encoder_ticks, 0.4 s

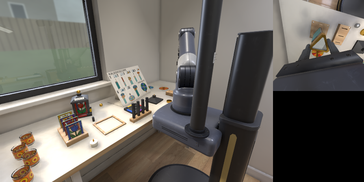R joints 59 61 40 0 80 -89, 388 -537 184, 0 0 -100, -50 87 0, 57. Torso joints 539. Base. Camera -219 605 451, 70 -63 -33, -68 -73 -5
2715,2740,2498,2048,2954,1039,57,539,0,0,2048

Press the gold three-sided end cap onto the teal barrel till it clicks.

2716,2762,2498,2048,2931,1038,47,539,0,0,2048
